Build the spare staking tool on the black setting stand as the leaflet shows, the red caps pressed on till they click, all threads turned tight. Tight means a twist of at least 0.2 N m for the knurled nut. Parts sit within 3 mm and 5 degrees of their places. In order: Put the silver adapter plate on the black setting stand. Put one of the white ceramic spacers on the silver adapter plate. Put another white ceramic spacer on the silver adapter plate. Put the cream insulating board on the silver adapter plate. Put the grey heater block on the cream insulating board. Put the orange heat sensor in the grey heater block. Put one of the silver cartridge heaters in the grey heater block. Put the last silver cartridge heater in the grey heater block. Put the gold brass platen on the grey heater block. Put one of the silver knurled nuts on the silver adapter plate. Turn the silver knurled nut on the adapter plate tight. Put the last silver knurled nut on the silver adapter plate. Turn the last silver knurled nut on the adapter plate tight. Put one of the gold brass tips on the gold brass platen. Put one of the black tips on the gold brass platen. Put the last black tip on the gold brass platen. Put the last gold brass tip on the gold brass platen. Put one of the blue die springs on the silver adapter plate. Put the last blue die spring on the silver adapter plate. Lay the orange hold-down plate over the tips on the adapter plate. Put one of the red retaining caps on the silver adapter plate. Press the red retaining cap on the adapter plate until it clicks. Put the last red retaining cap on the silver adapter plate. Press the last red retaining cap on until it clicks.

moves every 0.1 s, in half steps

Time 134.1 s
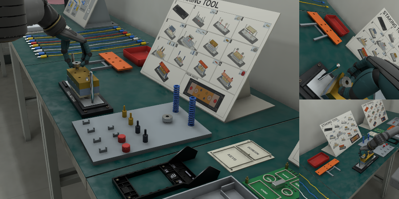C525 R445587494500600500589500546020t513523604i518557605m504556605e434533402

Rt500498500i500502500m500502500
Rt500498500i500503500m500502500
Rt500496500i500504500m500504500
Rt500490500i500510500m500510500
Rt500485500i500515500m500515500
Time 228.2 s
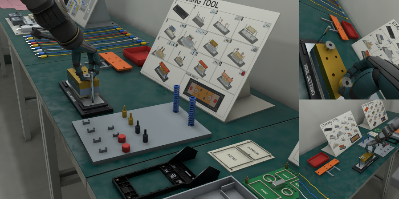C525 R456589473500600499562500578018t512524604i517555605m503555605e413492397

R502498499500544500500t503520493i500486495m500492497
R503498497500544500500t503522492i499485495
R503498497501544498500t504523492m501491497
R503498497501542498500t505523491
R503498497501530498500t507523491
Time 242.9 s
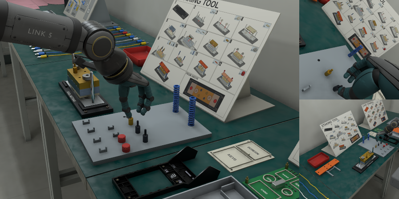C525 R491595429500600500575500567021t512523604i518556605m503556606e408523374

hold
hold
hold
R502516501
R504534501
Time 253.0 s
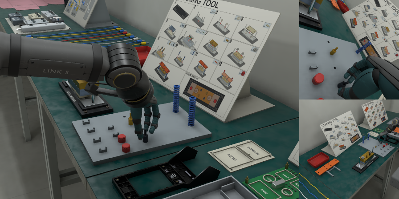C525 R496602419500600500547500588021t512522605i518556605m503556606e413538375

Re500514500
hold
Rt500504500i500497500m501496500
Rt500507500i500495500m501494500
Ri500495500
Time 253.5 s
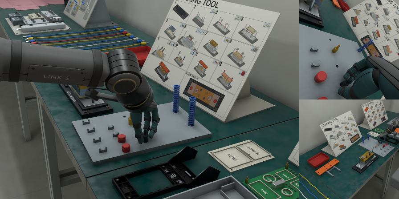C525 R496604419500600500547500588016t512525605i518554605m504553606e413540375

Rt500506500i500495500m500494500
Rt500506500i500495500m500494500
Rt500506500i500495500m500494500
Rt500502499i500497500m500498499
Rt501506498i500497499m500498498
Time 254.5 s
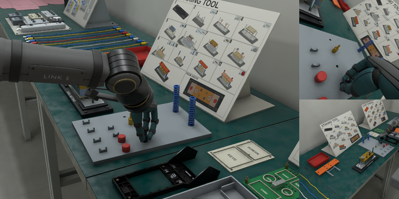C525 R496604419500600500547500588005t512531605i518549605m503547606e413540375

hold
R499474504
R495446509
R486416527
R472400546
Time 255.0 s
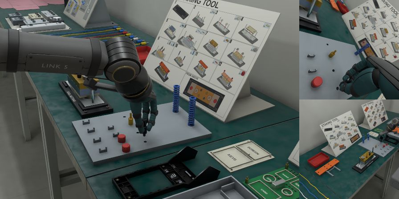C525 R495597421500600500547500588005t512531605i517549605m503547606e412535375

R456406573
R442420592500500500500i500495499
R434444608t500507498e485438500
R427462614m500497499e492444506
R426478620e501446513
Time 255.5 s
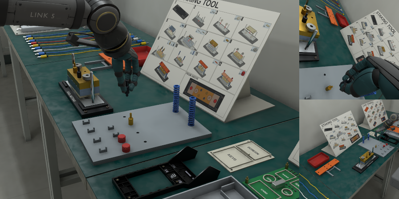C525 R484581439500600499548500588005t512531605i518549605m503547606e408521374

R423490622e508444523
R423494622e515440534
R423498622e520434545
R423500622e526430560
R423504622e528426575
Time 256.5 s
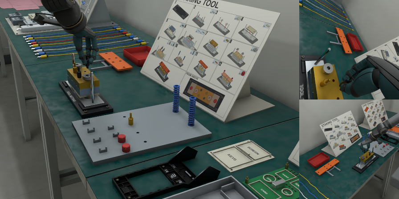C525 R453583487500600499547501588005t512531605i518549605m503547606e417492403

R488510519t501506498m500498499e504488530
Rt500505498e502496509
hold
hold
Ri500497499
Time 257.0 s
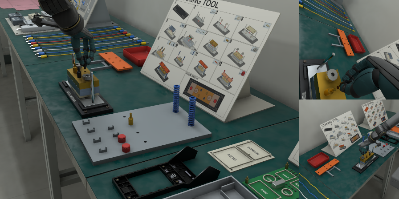C525 R451584489500600500547500588005t512530604i518549605m503547606e417491407

R501502498
R501506496502500501500
R499508496
R499508496
R499508498
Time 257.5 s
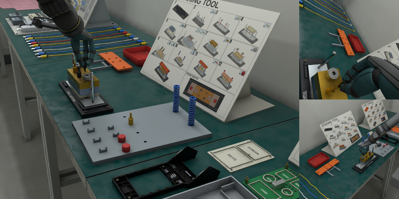C525 R451585489500600501547500588005t512531604i518549605m503547606e418491407

R501508498
R500508500
R502508501
R500510500
R500510500
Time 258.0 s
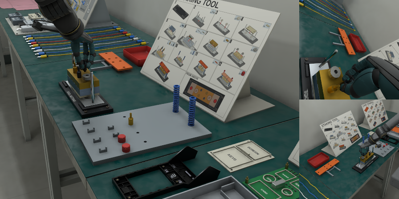C525 R451587489500600501547500588005t512531604i518549605m503547606e418491407

R500510500
hold
Ri499496499
R502498501t501506498i499495498
hold
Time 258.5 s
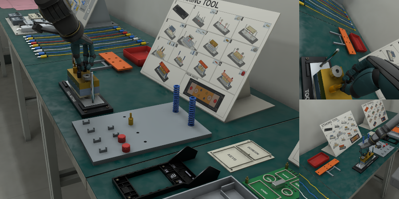C525 R451588489500600501547500588004t512531604i518549605m503547605e419492408

hold
Rt501506499
hold
R501500498
Rt501505499i500496499
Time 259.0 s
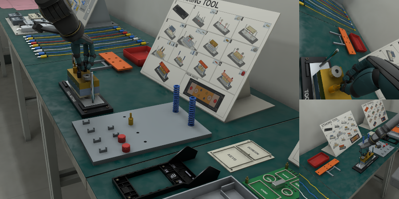C525 R451588489500600501547500588005t512530605i518549605m503547605e419492408

Rt500503499i500498499m500499499
Rt500501500i500499500m500499500
Rt500499500i500501500m500501500
Rt500498500i500501500m500502500
Rt500498500i500502500m500503500
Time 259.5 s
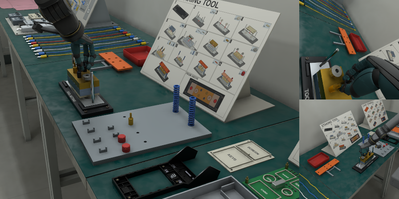C525 R451588489500600501547500588008t512529605i518550605m503548605e419492408

Rt500497500i500503500m500503500
Rt500495500i500505500m500506500
Ri500504500
Ri500502500
Rt501499500
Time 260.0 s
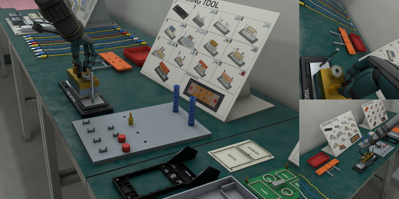C525 R451588489500600501547500588018t512524605i518555605m503554605e419492408

R502490499m501500500
R503468497501502502500
R510444488501508502500t500498500i500501500m500502500
R522432469500522500500m500502500e453474468
R535436450500534500500t500499500e446468472
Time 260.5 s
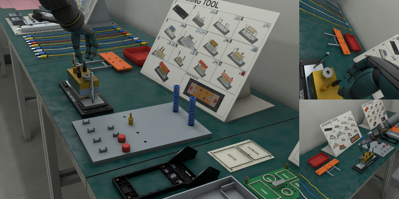C525 R453581487499600501551500586020t512523605i518555605m503556605e414489405

R545456438500544500500e444462492
R549478433500548500500
R549498433500548500500
R549510431498548499500
R551518431498548499500e481470553
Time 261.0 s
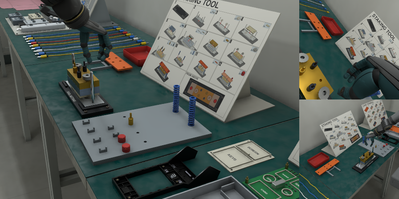C525 R463577472499600501579500561021t512522605i518556605m503556605e404480408

R551520431498550499500e496486536
R551524431500550500500
R552528430500550500500
R551534431500548500500
R551536431498548499500
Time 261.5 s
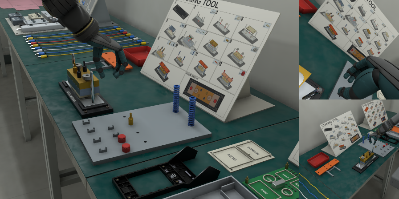C525 R474583457499600501595500530021t512522605i518556605m503556605e406481410

R549536431498550499500
R549536431498550499500
R549538431498550499500
R545542436498546499500
R538546448498536499500
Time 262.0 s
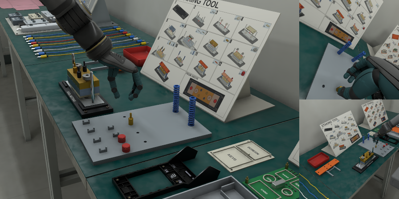C525 R484591443499600501600501495021t512523605i518556605m503556605e414489405

R528542462501526498500
R516528480
R507514492500508500500
hold
R500500500
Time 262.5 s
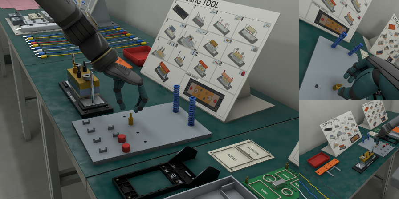C525 R487596440500600501599500486021t512523605i518556605m503556605e419494403

hold
hold
R500514500
R501530502498498499500
R501542502
R501542502
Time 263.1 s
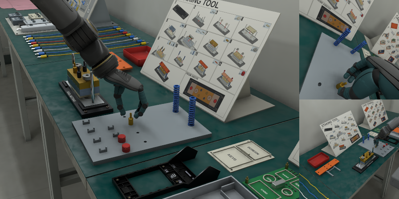C525 R487600440500600500599500486021t512523605i518556605m503556605e421497403

R500530500
hold
hold
R500502500t500503500i500498500m500498500
Rt500507500i500495500m500495500
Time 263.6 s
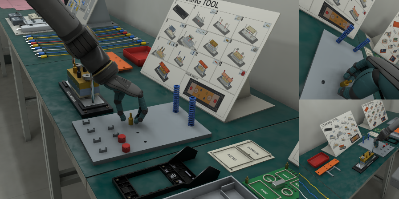C525 R487603440500600500599500486019t513524605i518555605m503555605e423500402

Ri500495500m500495500
Rt500506500i500494500m500495500
Rt500506500i500494500m500495500
Rt500506500i500494500m500495500
Rt500501500i500498500
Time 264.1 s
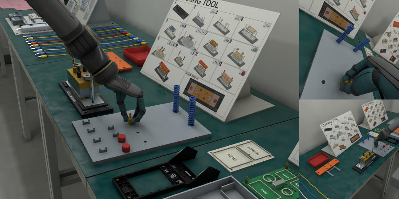C525 R487603440500600500599500486006t513531605i518548606m503549606e423500402

Rt501505498i499497499m500498499
Rt501509496i499495497m500498498
hold
Rt500510497i500494498m500496498
Rt500509498
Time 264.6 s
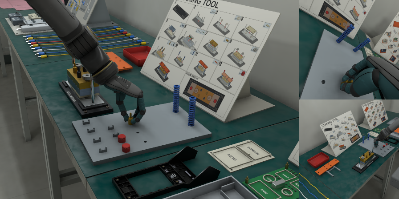C525 R487603440500600500599500486004t513532604i518548605m503549605e423500402

hold
hold
hold
R500478500
R496458505
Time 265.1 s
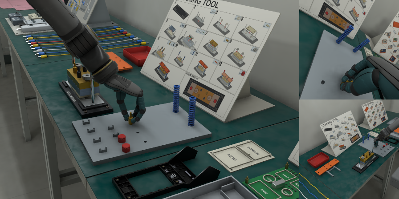C525 R487602440500600500599500486003t512533605i518546605m503549606e422499402

R480442525
R462438552500502500500e472454523
R445438574
R436440586
R430442592
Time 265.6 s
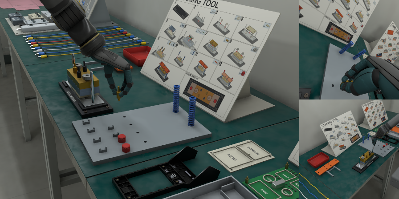C525 R478589452501600500599499486003t512533605i518546605m503549606e416489408

R429444596
R428448598
R428454598e483474543
R426468597e496488543
R430486592e511500543
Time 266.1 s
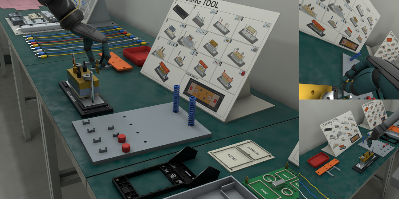C525 R462579473501600500599499485002t512533605i518546605m503549606e412482418

R446512572e526514541
R466532546e534522533
R485530523
hold
hold
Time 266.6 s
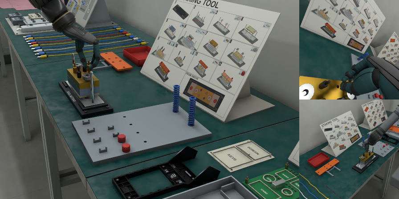C525 R456584481500600500599500485002t512533605i518546605m503549606e417485424

hold
R501500498
hold
Re510512488
Re528532468
Re545554451
Re553572440
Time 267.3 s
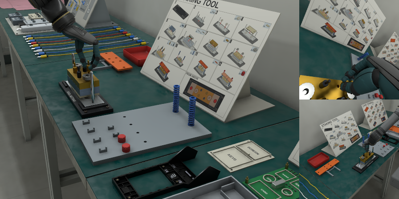C525 R456584481500600499599500486002t512533605i518546605m503549606e420489420

Re553584440
Re550594444
Rm501494498e544600450
Re538606455
Re532612461
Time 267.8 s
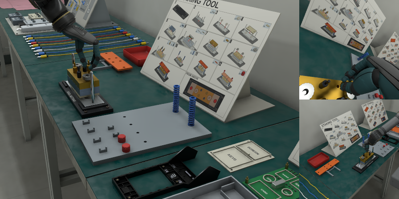C525 R456584480500600500599500486002t512533605i518546605m503549606e431509408

Re525616470
Re518618474
Re511622482
Re504616493
hold
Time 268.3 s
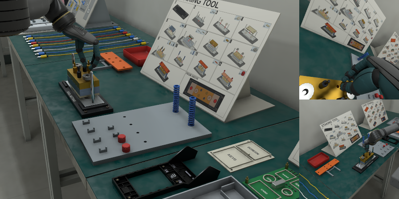C525 R456584481500600500599500486003t512532605i518546605m503549606e434534403

hold
hold
hold
hold
R502502501
R501506502498500501500
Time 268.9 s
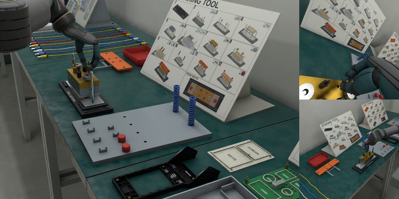C525 R456584480500600500599500486003t512532605i518546605m503549606e434538403

R501510504e504492507
R499510504498500501500e504482507
R499508502498500501500e503478503
R500506500e503480505
R501508498e501482504
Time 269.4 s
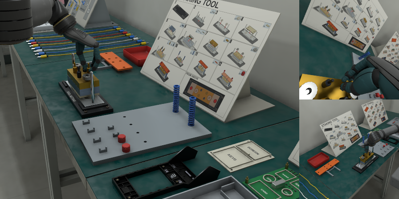C525 R456586481499600498599500486003t512532605i518546605m503549606e435535405

R500508500
R500510500e500478500
R500512500
R502510499
hold
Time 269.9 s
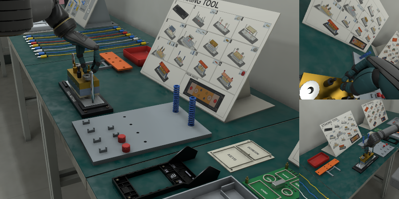C525 R456588481499600498599500486002t512532605i518545605m503549606e435532405

R500498500
R500498500
hold
hold
hold
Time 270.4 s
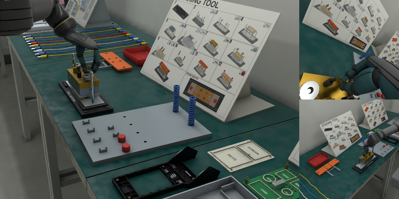C525 R456588481499600498599500486002t512532605i518545605m503549606e435532405

hold
Rt501504499i499499500m500497499
Rt500501500i500499500m500499500
Rt500499500i500501500m500501500
Rt500498500i500502500m500502500
Rt500498500i500503500m500503500
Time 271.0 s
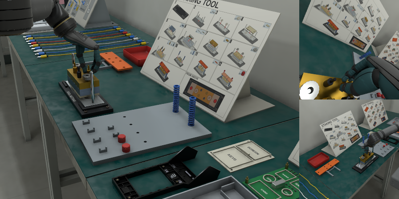C525 R456588481499600498599501486006t512530605i518547605m503551606e435532405

Rt500497500i500503500m500503500
Rt500493499i500507499m500506499
Rt500494499i500506500m501503499
Rt500496499m501501499
hold
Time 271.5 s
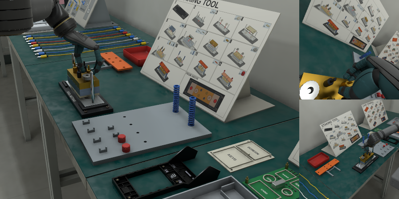C525 R456588481499600498599501486018t512524604i518554605m504555605e435532405

R501488498i499500500m500499500
R501468498
R512448495500498500500e495486488
R530436490500492500500
R557444477500484500500t500497500i500504500m500503500
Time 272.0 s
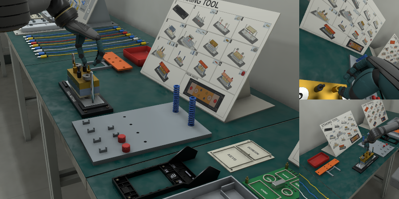C525 R458581480499600498599501487018t512524604i517554605m504555605e434529404

R585468464502474501500
R606490456502468499500e469504441
R618504453502464499500e471516448
R623508450502464499500e475524455
R623510450502464499500e480520467
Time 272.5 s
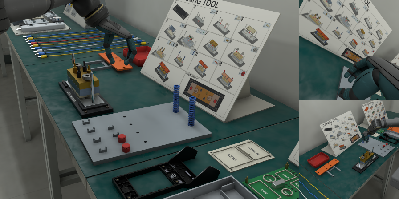C525 R481577471499600499599501512024t512521604i517558605m504558605e429530393

R623510448502464499500e490522483
R623512450502464499500
R623512450502464499500
R620518451502464499500e513526518
R606522458503468497500e514534523
